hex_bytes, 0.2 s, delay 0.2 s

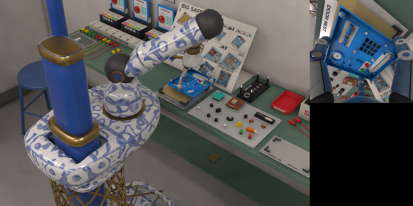R 144 1007 1455, 1 100 0, 68 0 74, 142, tips 0 -84 145, 75 43 144, -76 43 143. Base. Camera 1061, -1 61 79, 100 2 0

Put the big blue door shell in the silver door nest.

88479385F81380D7E40208008008007FF8147F380F804800800800800
